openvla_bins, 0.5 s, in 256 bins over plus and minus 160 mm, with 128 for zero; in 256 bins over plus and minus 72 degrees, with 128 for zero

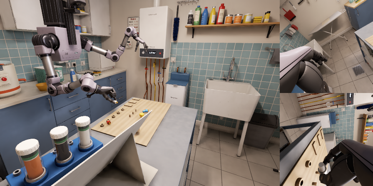R -183 59 1046, 67 74 1, 43 -41 80, 7, tips 14 32 124, 22 62 125, 5 44 63, -12 41 56, -28 39 52. L 12 -445 1495, -1 94 33, -97 -9 23, 96, tips 15 12 123, 26 -105 124, 5 -106 125, -16 -106 122, -40 -102 103. Base. Camera 496, 1 -94 -33

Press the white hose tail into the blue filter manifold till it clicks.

107 142 86 135 154 150 0 129 132 126 128 124 126 128 128 128 128 130 127 128 129 127 128 128 128 128 128 128 255 128 128 128 128 128 128 128 128 128 128 128 128 128 128 128 128 128 128
